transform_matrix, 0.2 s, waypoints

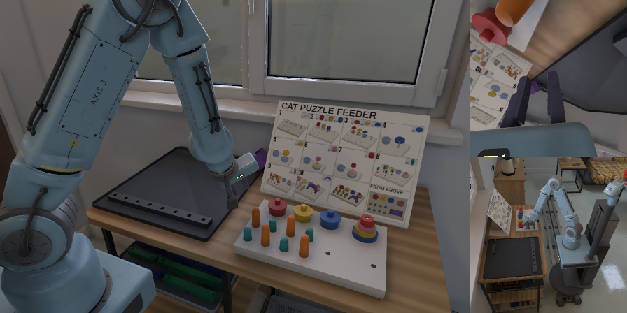R 452 -175 103, 47 -7 -88, -61 70 -38, 25. Base. Camera -156 -474 532, 81 39 -44, 42 -91 -3
matrix: -0.640 -0.609 0.469 0.452 -0.714 0.697 -0.069 -0.175 -0.285 -0.379 -0.881 0.103; gripper: 0.025
base: 0.000 0.000 0.000

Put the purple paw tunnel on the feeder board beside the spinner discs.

matrix: -0.605 -0.668 0.433 0.469 -0.771 0.627 -0.110 -0.165 -0.198 -0.401 -0.894 0.101
